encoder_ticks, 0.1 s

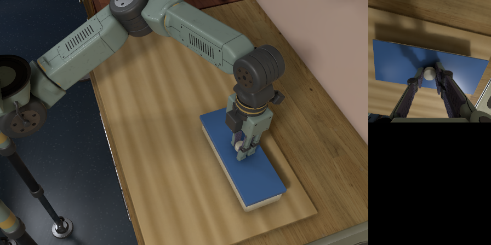R joints -18 114 82 86 67 99 -83, 693 -259 994, 0 0 -100, 20 -98 0, 26. Torso joints 604. Base. Camera 402 -672 1727, 21 56 -80, 94 -34 1
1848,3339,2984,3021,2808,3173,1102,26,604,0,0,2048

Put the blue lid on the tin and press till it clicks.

1831,3337,2978,3050,2819,3150,1092,18,604,0,0,2048
